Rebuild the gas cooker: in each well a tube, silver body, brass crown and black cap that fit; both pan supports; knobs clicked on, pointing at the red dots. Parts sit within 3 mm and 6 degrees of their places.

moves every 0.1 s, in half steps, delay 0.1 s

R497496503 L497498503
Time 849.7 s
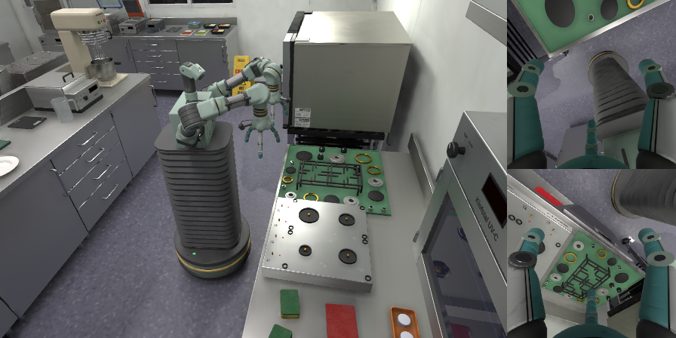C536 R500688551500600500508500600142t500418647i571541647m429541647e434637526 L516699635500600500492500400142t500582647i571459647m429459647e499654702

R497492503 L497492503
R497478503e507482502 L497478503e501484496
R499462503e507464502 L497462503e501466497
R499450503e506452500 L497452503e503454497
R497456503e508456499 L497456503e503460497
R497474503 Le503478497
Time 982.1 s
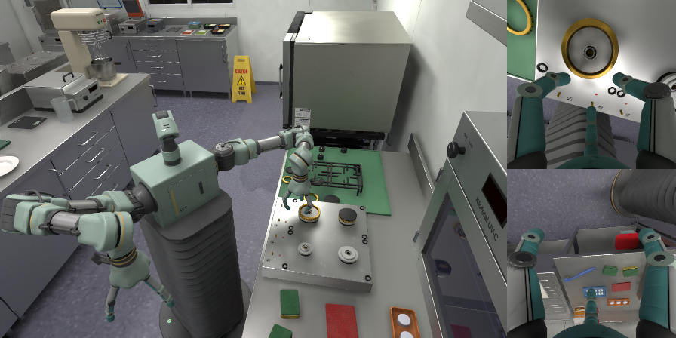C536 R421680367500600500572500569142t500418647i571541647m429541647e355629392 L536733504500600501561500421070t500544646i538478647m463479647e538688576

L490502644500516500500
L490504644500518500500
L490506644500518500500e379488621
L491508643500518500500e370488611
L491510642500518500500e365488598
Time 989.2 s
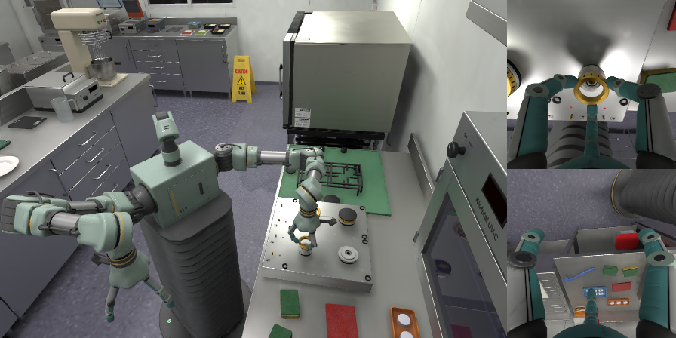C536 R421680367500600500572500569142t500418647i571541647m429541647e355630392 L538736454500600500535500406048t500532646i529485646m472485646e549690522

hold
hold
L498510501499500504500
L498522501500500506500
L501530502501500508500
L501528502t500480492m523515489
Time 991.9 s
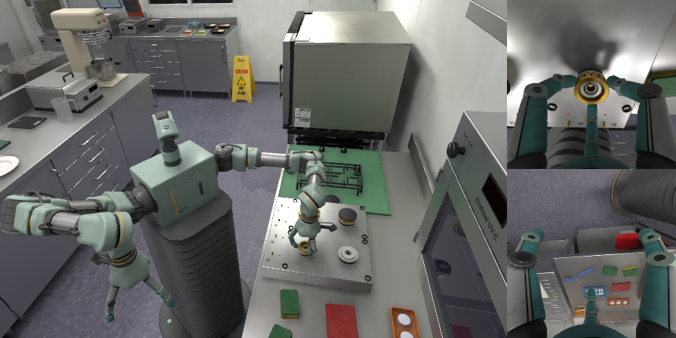C536 R421680367500600500572500569142t500418647i571541647m429541647e355630392 L538743453496600500534502406054t500535646i531483646m470484646e549694523

Lt500513500i511493500m489492500
Lt500516500i513491500m486491500
hold
hold
Li503498500m497498500
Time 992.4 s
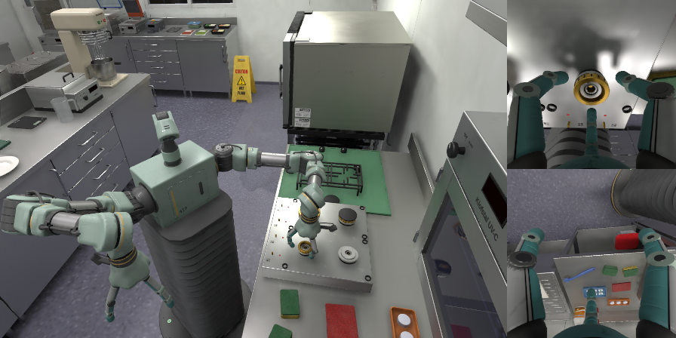C536 R421680367500600500572500569142t500418647i571541647m429541647e355630392 L538743453496600500534502406085t500551646i543475646m456475647e549695523

hold
hold
L499494503
L499490503
L499474503
L500458506
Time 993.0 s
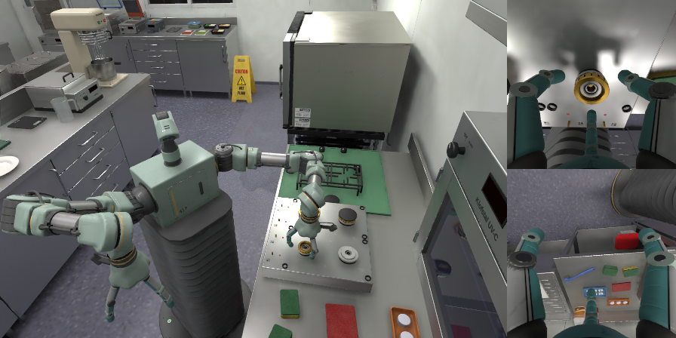C536 R421680366500600500572500569142t500418647i571541647m429541647e355630392 L538741454496600500535502406088t500552646i545474646m455474647e549694523

L502438520
L507428540500502500500
L513434574499506498500
L518448601499508498500
L523468623497510499500
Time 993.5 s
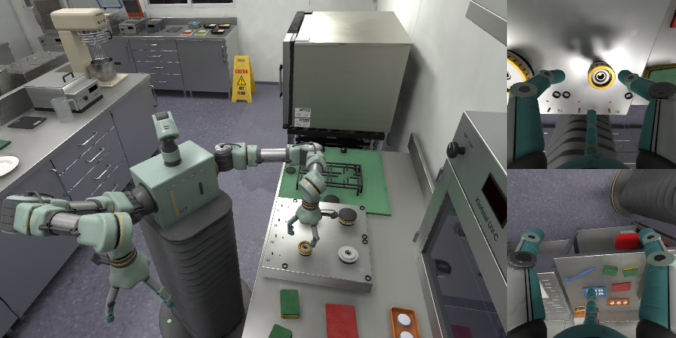C536 R421680366500600500572500569142t500418647i571541647m429541647e355630392 L540730463497600500532501405088t500552646i545474646m455474647e549686532

L524482633497512499500
L527494636497512499500
L524500635497512499500
L526506634499512498500
L524510633499512498500
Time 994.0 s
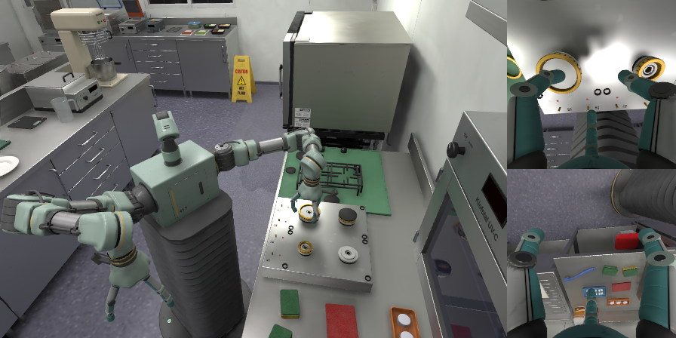C536 R421680367500600500572500569142t500418647i571541647m429541647e355630392 L546729493498600498523498403088t500552646i545474646m455474647e545685560

L524514633499512498500
L524516633497512499500
L524520633497512499500
L524524633497512497500
L523530631497512497500
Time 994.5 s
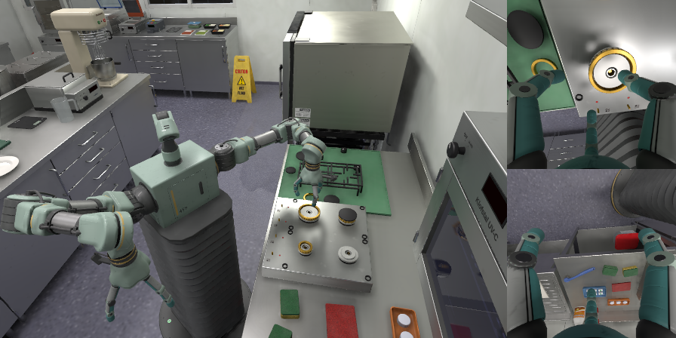C536 R421680367500600500572500569142t500418647i571541647m429541647e355630392 L552733520499600496515496401088t500552646i545474646m455474647e532687586

L524536627497512497500
L521546617499512498500
L518552603499510498500
L512558578
L509558554
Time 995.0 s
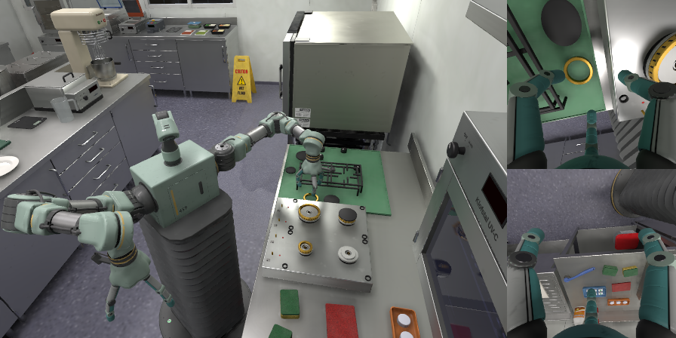C536 R421680367500600500572500569142t500418647i571541647m429541647e355630392 L556744542500600495508495400088t500552646i545474646m455474647e516688602

L503550528
L500538515
L497520505
hold
L496500501
